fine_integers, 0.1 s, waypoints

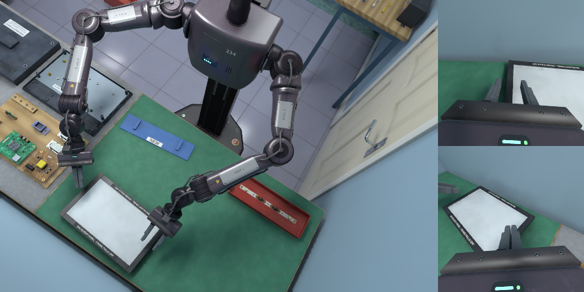R 715 -239 102, 67 47 -57, 56 -83 -1, 2. L 773 81 79, 80 -16 -58, -19 -98 1, 41. Base. Camera 909 186 1331, -43 -4 -90, -43 89 17
71480,-23913,10183,-24511,-7508,-12728,186,77251,8132,7945,26996,-2482,13910,4146,0,0,0

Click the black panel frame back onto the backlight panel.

69630,-24434,12347,-24429,-7640,-12702,4000,75262,8335,10138,27109,-2570,13909,7046,-3,-29,2
